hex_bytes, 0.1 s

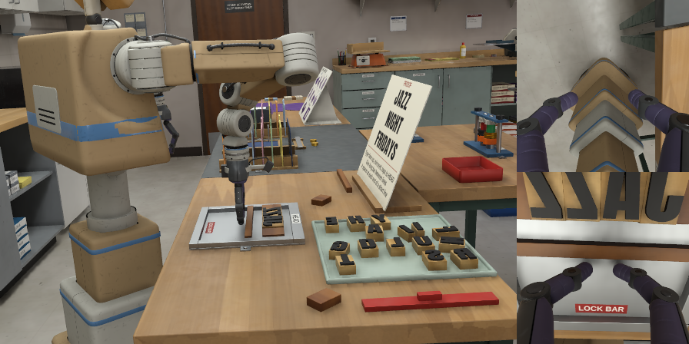R -68 437 1285, 0 100 0, -1 0 -100, 22, tips 0 -19 146, 0 19 147. L -341 350 1743, 0 100 1, 99 0 -14, 56, tips 0 37 146, 0 -36 147. Base. Camera 467, -1 25 97, 100 6 0

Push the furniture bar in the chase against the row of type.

8367FD8177F97FA7FFD328008008008008008008008008008008008008E5800800800800800800800800800
